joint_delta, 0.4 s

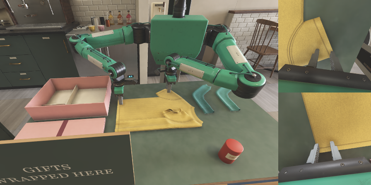R joints 82 64 -96 125 80 -82 -44, 451 -286 14, -1 0 -100, 96 28 -1, 32. L joints 75 12 -97 133 73 -93 47, 277 -10 14, 0 0 -100, -96 -28 1, 32. Torso joints 492. Base. Camera 1023 -37 541, -77 -18 -61, -22 98 -2

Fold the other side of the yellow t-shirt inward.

R499488502483507498493486 L501509500494500504485485
